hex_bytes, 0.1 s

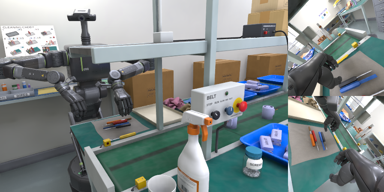R -361 358 982, 0 100 0, 91 0 -41, 40, tips 15 20 124, 21 74 125, 4 74 125, -12 75 122, -28 77 109. L -136 373 1005, 8 98 -16, -43 18 88, 31, tips 15 -24 124, 21 -70 125, 4 -70 125, -13 -70 122, -28 -73 109. Base. Camera 461, -1 27 96, 100 5 0

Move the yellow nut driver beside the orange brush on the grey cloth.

80080080080080080094C8008008008008008008008008008008008008008008007FC73B83C7BE7F87DCABF800800800800800800800800800800800800800800800800800800
